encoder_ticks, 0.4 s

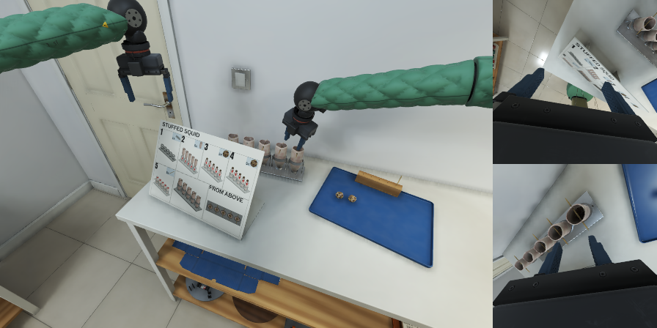R joints 108 42 -116 105 84 -63 -68, 834 -176 190, 30 4 -95, -70 -67 -24, 51. L joints 105 51 -93 97 -80 97 -133, 805 299 375, 0 0 -100, 0 -100 0, 110. Torso joints 731. Base. Camera 151 1 641, 77 0 -63, 0 -100 0
3271,2523,731,3244,2999,1331,1280,51,3246,2623,993,3156,1143,3157,538,110,731,0,0,2048

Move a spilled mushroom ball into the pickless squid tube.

3238,2636,757,3256,3138,1372,1260,51,3246,2623,993,3155,1143,3157,537,110,730,0,0,2048
